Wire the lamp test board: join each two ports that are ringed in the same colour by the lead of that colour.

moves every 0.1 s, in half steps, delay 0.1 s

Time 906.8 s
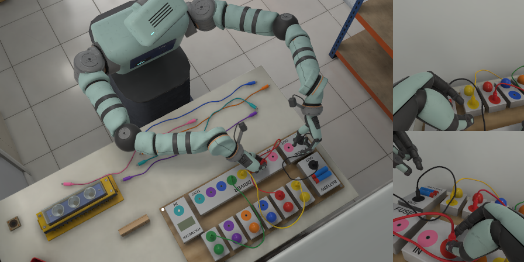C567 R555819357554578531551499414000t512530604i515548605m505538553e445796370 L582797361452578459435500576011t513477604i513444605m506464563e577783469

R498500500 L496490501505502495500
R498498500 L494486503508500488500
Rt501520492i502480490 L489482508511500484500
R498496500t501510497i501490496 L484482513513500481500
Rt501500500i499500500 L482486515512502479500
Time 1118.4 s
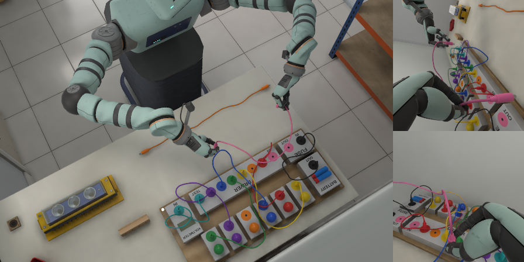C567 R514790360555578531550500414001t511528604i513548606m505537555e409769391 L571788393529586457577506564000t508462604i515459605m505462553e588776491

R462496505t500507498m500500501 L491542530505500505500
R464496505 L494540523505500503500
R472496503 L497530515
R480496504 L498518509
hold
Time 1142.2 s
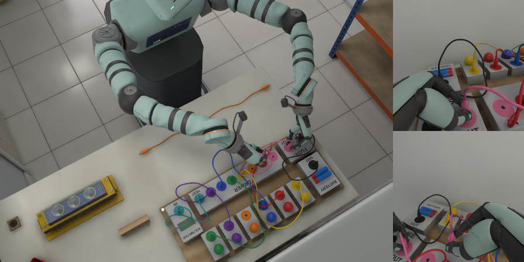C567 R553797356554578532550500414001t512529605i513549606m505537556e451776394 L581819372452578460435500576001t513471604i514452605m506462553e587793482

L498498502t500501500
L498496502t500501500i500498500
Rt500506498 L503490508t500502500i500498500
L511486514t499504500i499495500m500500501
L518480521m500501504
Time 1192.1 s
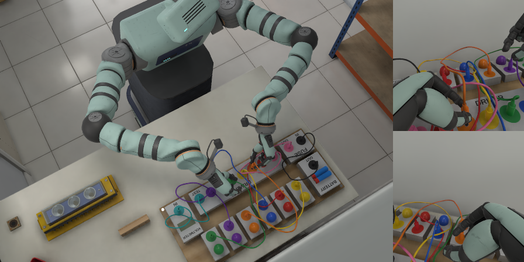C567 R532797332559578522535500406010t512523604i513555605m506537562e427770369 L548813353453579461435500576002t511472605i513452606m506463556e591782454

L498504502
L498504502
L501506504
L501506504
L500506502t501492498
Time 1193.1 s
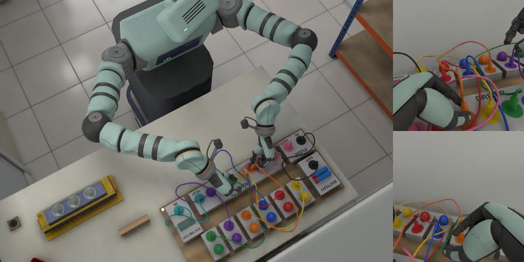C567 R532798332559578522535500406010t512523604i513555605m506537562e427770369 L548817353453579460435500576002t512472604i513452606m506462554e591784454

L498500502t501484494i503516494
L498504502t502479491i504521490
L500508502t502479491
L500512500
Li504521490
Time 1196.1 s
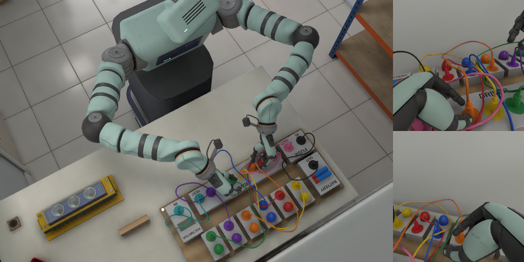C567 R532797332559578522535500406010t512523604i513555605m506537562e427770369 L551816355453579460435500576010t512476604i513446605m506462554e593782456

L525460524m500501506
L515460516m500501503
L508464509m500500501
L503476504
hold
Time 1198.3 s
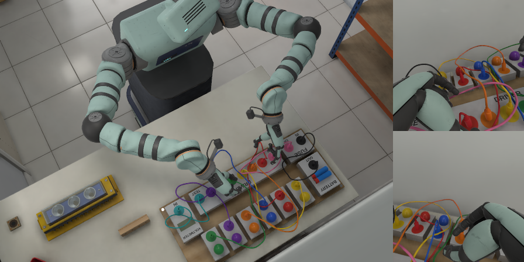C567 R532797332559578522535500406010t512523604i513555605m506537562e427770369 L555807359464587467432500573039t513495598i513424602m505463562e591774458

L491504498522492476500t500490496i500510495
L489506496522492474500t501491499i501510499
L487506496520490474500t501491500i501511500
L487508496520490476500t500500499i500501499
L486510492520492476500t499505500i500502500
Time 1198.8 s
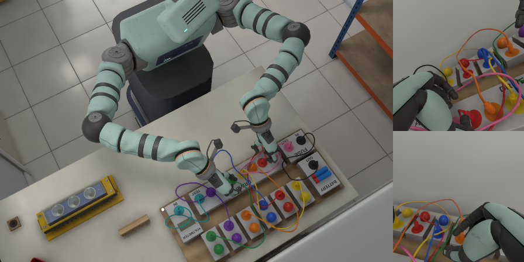C567 R532798332559578522535500406010t512523604i513555605m506537562e427770369 L554810358486598483427502568018t514482591i514439592m505463562e579767447

L486514490516494479500t500502500i501503500
L486516490510496488500t500498500
L488516490503498495500t500496500i500503500
L490512490t501495500
L490510490t501499500
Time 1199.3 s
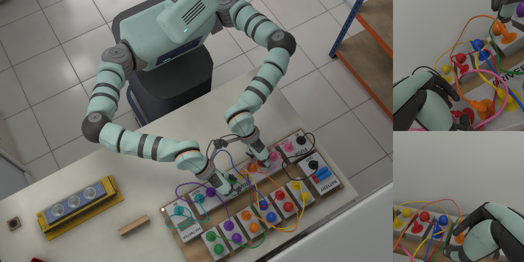C567 R531798331559578522535500406010t512523604i513555605m506537562e427770369 L551814356504600497423505564015t514481591i515444592m505463562e568767438

L490506492t500498499i500504499m500500499
L493502495t500499500i500500499m501500500
Li500501499
Lt500499500i500499500m500500501
hold
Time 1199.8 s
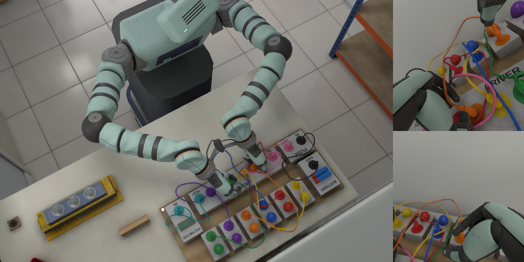C567 R531798332559578522535500406010t512523604i513555605m506537562e427770369 L549817353504600497423505564010t514477591i515446591m506463562e565769436

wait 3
L501496504
hold
hold
Lt500498500i500502500
L501498504i500501500m500500499
Lt500496499i500504499m500500497
Lt500496500i500504500m500499500
Li500504501m500500501
Li500504501
Lt500498500i500505500
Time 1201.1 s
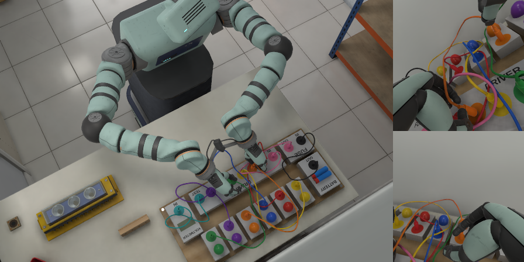C567 R532798332559578522535500406010t512523604i513555605m506537562e427770369 L549817353504600497423505564004t514472590i515449592m505463562e565769436

Lt500498500i501505500
Lt500497500i501505499
Lt500496500
Lt500499499
Lt501496498i501505498m500500498
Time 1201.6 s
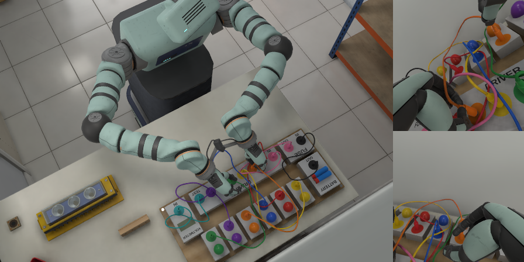C567 R532798332559578522535500406010t512523604i513555605m506537562e427770369 L549817353504600497423505564000t514470591i516455592m505464562e565769436

Lt501495497i501506497m500500497
hold
Lm500500497
hold
Lm500500497
hold
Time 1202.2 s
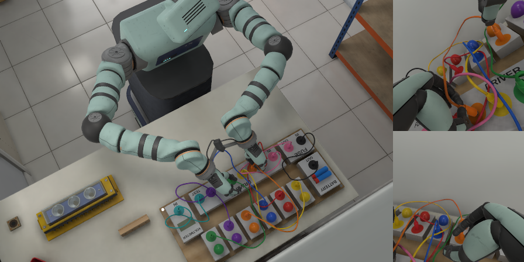C567 R532798332559578522535500406010t512523604i513555605m506537562e427770369 L549817353504600497423505564000t515470591i516455592m505463557e565769436

Lt501494497i501506496m500500497
L498502502i501507496
L496508501t501493497m500500498
L498516500m500499498
L500524498
L502530498
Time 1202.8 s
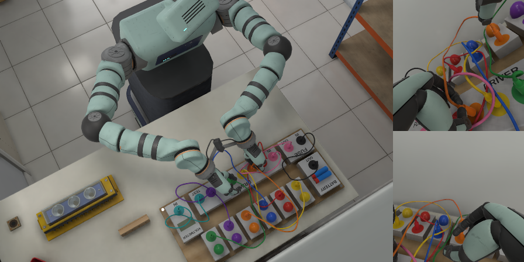C567 R531797332559578522535500406010t512523604i513555605m506537562e427770369 L548817353504600496423506564000t514471590i516455591m505463554e565770436

L502534500
hold
hold
hold
L502514500
L502504500
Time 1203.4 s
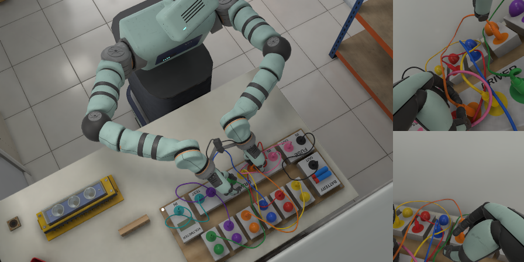C567 R531797332559578522535500406010t512523604i513555605m506537562e427770369 L548819353504600495423506564000t514471589i516454590m505462553e565771435

L500498502
L500494502t501493498
L500494502t501496498i500502498m500500502
L500494502t500501499i499494499m500501506
L501492504t500505500i498489500m500500506
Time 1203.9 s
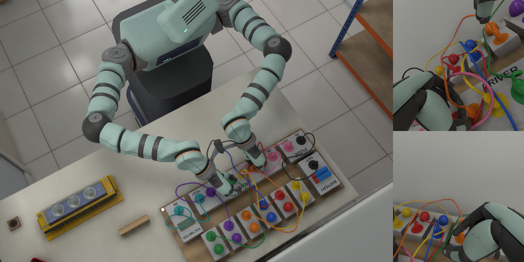C567 R532798331559578522535500406010t512523604i513555605m506537562e427770369 L548818352504600497423505564000t514471590i516456592m505462553e565770435

Lt500506500i498489501m500500504
L504492509m500500502
L509488515i500498500m500500502
L514478520m500500503
L516470523
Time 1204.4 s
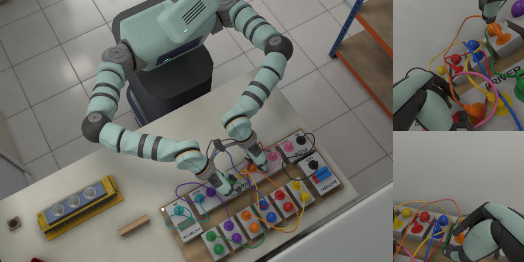C567 R531797331559578522535500406010t512523604i513555605m506537562e427770369 L549817354504600496423505564011t514477590i514444592m505463560e566769437

L519462525
L519458525e512478520
L514460522
L511466516
L506478509
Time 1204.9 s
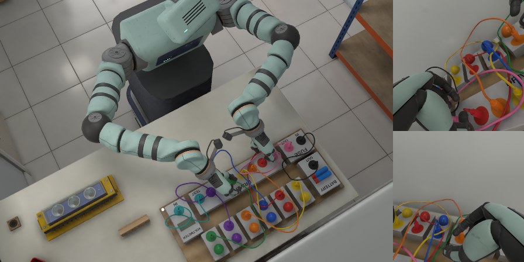C567 R532797332559578522535500406010t512523604i513555605m506537562e427770369 L554808359504600496423506564011t514477590i515444592m505463562e571763443

hold
hold
hold
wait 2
Lt501502504i499496505
Lt501511511i498486512
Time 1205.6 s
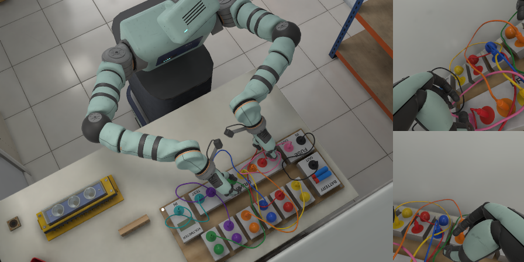C567 R532797332559578522535500406010t512523604i513555605m506537562e427770369 L555805360504600496423505564011t514477590i515444592m505463562e571761444

Lt499523513i498475512
Lt500528509i500476507
Lt499522502i501482500
Lt499512499
Li500497499
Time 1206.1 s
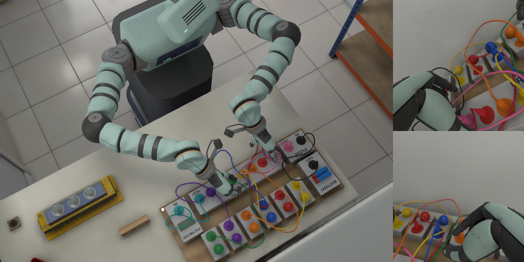C567 R532797332559578522535500406010t512523604i513555605m506537562e427770369 L555805360504600496423505564057t514508604i513413604m505463562e571762444

hold
Ri499501500
R499494504t500494500i499506500 L501490504498500502500
R495488507t500489500i500512500 L501480508497502505500
R488478510t500484500i500516500 L504464513490504510500
R479470516t500485500i500515500 L508448521483506517500
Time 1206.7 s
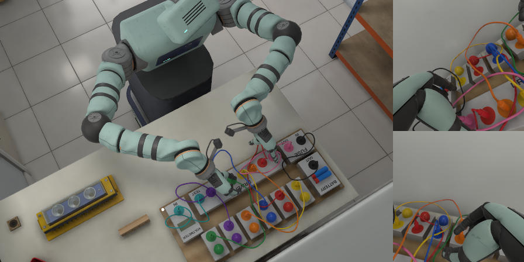C567 R531797332559578522535500406018t512518605i512561606m506537562e426770369 L555803360502600495423505564061t513511603i513411604m505463562e572761445

R473466521 L509444527482508522500
R468466524 L511450528480508524500
R466468525 L511456528480508524500
R464472525e468486512 L513462528480508524500
R460474526 L514468530480510524500
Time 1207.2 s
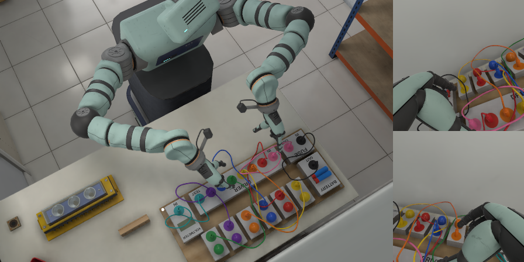C567 R523789337559578522535500406040t512503605i512576606m506537562e418767371 L557790366482596478427502569061t513511603i513411604m505463562e584760458

R458474528 L512470532480510524500
R458476528 L512474532480508524500
R460478526 L512478530480508524500
R467482520 L509482527483508519500
R477486516 L508486519488506514500
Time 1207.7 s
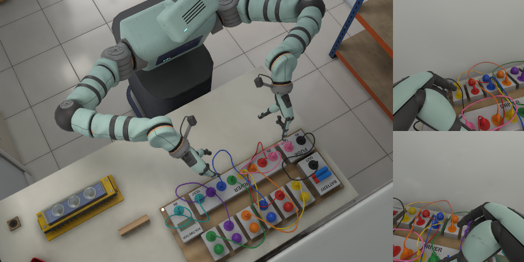C567 R512783344559578522535500406041t512503605i512576606m506537562e407764375 L560783374459583463433500574061t513511603i513411604m505463562e595765473

R486490511 L504492509494502509500
hold
hold
L498496502
hold
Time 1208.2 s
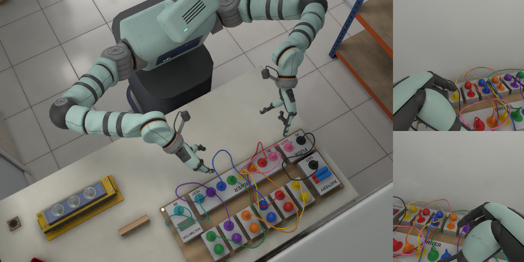C567 R509781346559578522535500406041t512503605i512576606m506537562e404764377 L560781376452578459435500576061t513511603i513411604m505463562e598767477

hold
hold
L498498502
hold
hold
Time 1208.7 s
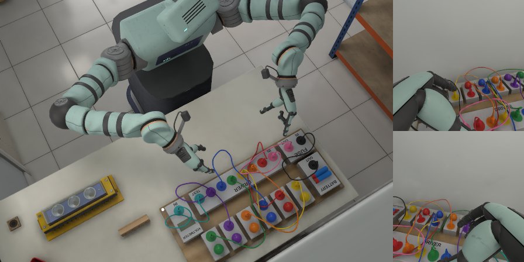C567 R509781346559578522535500406041t512503605i512576606m506537562e404764377 L560781376452578459435500576061t513511603i513411604m505463562e598767477

hold
hold
hold
hold
hold
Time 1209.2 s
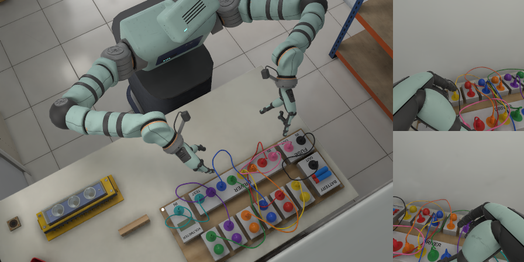C567 R509781346559578522535500406041t512503605i512576606m506537562e404764377 L560781376452578459435500576061t513511603i513411604m505463562e598767477

done
